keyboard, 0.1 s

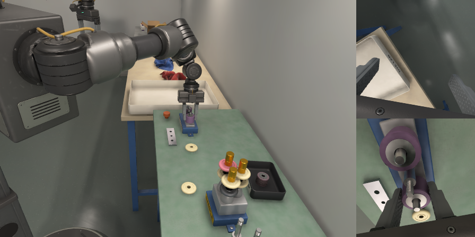R 84 553 941, 3 97 -23, 99 0 12, 39. L -412 282 1218, 0 100 0, -81 0 58, 110. Base. Camera 619, 3 51 86, 100 -6 0

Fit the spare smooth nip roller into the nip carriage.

R> z23
